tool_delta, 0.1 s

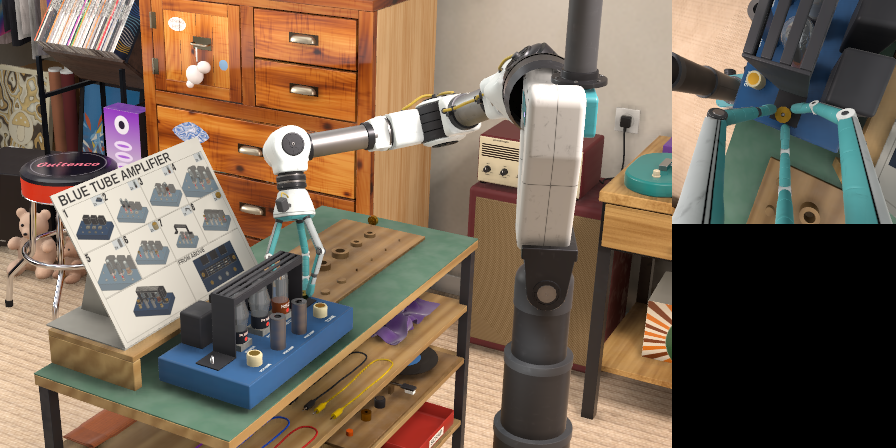R -62 916 1958, 10 91 -41, -72 35 60, 29, tips 0 -20 199, 18 9 198, -18 13 199. Base. Camera 992, 0 37 93, 100 -1 0

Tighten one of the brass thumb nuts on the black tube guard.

R501500501500500499503t500500500i502501501m500500501 B500500500
